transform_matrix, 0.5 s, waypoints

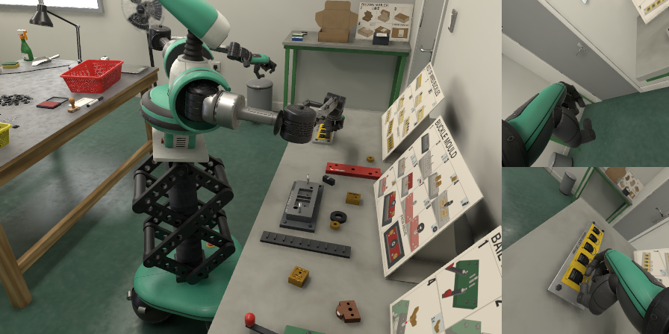R 568 -13 15, 0 1 -100, 46 89 1, 5, tips 17 32 106, 18 62 108, 6 43 74, -10 40 66, -21 39 59. L 442 468 128, 37 24 -90, -92 -4 -39, 14, tips 17 -27 106, 17 -67 108, 6 -44 74, -10 -40 66, -21 -39 60. Base. Camera -50 -1347 731, 19 84 -51, 98 -22 -1
right matrix: -0.890 0.455 0.003 0.568 0.455 0.890 0.011 -0.013 0.002 0.011 -1.000 0.015; gripper: 0.005; thumb: 0.017 0.032 0.106; index: 0.018 0.062 0.108; middle: 0.006 0.043 0.074; ring: -0.010 0.040 0.066; little: -0.021 0.039 0.059
left matrix: 0.133 -0.919 0.370 0.442 -0.970 -0.044 0.239 0.468 -0.204 -0.391 -0.898 0.128; gripper: 0.014; thumb: 0.017 -0.027 0.106; index: 0.017 -0.067 0.108; middle: 0.006 -0.044 0.074; ring: -0.010 -0.040 0.066; little: -0.021 -0.039 0.060
base: 0.000 0.000 0.000

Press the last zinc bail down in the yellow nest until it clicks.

right matrix: -0.890 0.455 0.004 0.568 0.455 0.890 0.010 -0.014 0.001 0.011 -1.000 -0.004; thumb: 0.018 0.032 0.107
